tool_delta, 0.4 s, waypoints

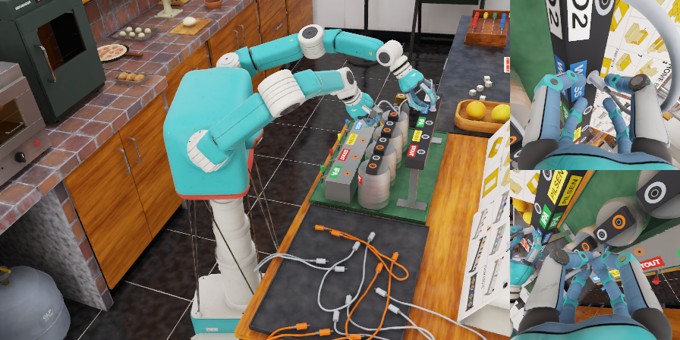R 278 883 1404, 51 83 23, -82 39 41, 5, tips 0 -13 121, 4 0 116, 0 6 116, -15 0 121. L 484 907 1517, 55 73 -41, 80 -31 52, 36, tips 0 25 123, 24 0 122, 0 -24 123, -25 0 123. Base. Camera 1138, -7 59 80, 99 11 0

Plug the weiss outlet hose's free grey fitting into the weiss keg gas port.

R499500500499500499495t499527479i472500470m500470469r541502452 L504499443500500500499t500500500i511500503m500501500r500500499 B500500500
